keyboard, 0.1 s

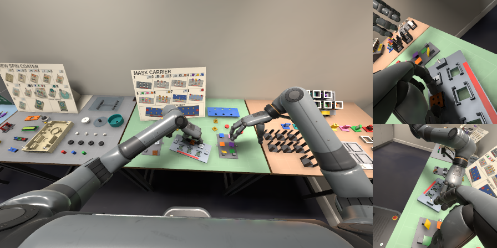R 266 474 292, -6 93 -36, -97 3 22, 96, tips 17 -13 122, 29 106 123, 6 107 125, -18 107 121. L 36 597 349, 1 100 0, -99 1 15, 9, tips 18 -28 107, 25 -63 109, 6 -44 69, -13 -41 61. Base. Camera 617, 0 78 62, 100 0 0

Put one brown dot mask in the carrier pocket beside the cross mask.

L> f2 x9
